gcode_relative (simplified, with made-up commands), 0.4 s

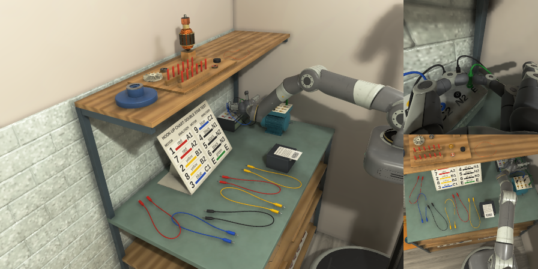R 899 -411 113, 68 -70 -21, -72 -70 0, 6, tips 0 -16 157, 30 115 165, 0 13 159, -30 117 164. Base. Camera 160 1200 910, 47 -73 -49, -86 -51 -6

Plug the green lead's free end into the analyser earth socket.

G91 G1 X0.4 Y0.0 Z12.3 A0.0 B0.0 C0.0 S15.3
M100 (index) 0.0 6.6 -5.5
M100 (ring) 0.0 5.0 -4.6
